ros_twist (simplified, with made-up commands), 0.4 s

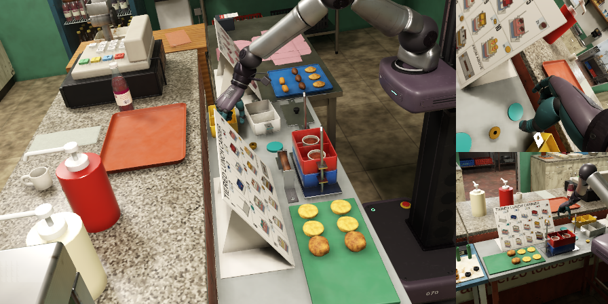R 678 10 127, 4 -6 -100, 82 57 0, 49, tips 15 3 125, 15 90 126, 6 43 74, -10 40 66, -21 39 59. Base. Camera 688 1254 872, 1 -83 -56, -99 7 -13

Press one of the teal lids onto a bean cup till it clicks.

twist: {linear: {x: 0.021, y: -0.022, z: -0.161}, angular: {x: 0.00, y: 0.00, z: 0.00}}
gripper: {position: 0.049}
thumb: {thumb_x: 0.000, thumb_y: 0.000, thumb_z: 0.000}
index: {index_x: 0.000, index_y: 0.000, index_z: 0.000}
middle: {middle_x: 0.000, middle_y: 0.000, middle_z: 0.000}
ring: {ring_x: 0.000, ring_y: 0.000, ring_z: 0.000}
little: {little_x: 0.000, little_y: 0.000, little_z: 0.000}
cmd_vel: {linear: {x: 0.000, y: 0.000}, angular: {z: 0.000}}
